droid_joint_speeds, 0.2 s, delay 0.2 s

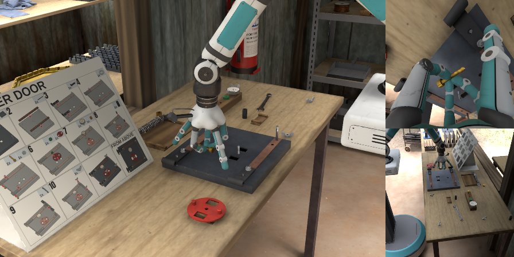R joints -19 39 108 -4 31 124, 550 158 72, 5 -3 -100, -21 -98 2, 5, tips 0 -10 132, 97 -31 142, 6 8 133, -7 8 133, -96 -31 142. Torso joints 788. Base. Camera -25 1143 704, 48 -76 -44, -85 -52 -3

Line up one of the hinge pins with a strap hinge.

[-0.14, 0.29, -0.29, -0.05, -0.01, 0.37, 1.00, 0.000, 0.000, 0.000, 0.000, 0.000, 0.000, 0.000, 0.000, 0.000, 0.000, 0.000, 0.000, 0.000, 0.000, 0.000, 0.000, 0.000, 0.000, 0.00]
